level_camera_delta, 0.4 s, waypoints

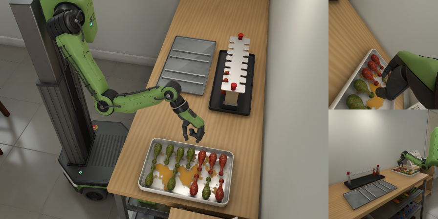R 103 1085 815, -10 92 -37, 96 -1 -28, 17, tips 15 24 124, 15 69 125, 7 44 75, -10 40 65. Base. Camera 1200, -1 74 67, 100 1 0

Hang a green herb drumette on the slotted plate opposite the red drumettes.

R441526441483499505501t500500500i500500500m500500500r500500500 B500500500
